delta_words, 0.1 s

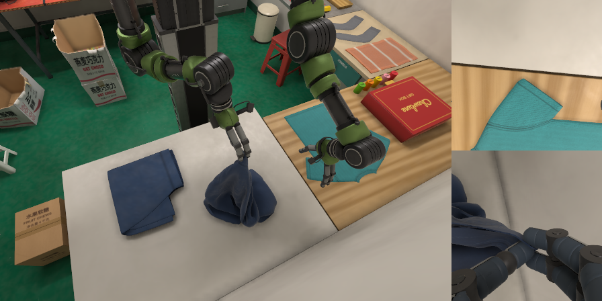R 75 528 292, 44 58 -69, 17 -81 -57, 0, tips 0 -3 144, 12 6 145, -12 5 145. L 366 701 344, 0 100 0, -43 0 90, 126, tips 0 75 145, 12 -74 147, -12 -74 147. Base. Camera 865, 4 87 50, 100 -5 0

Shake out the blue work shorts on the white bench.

R right 12 up 52 near 7 tipnear 6 ccw 1 tipright 5t500527481i500479489m500479488 L right 0 B500500500
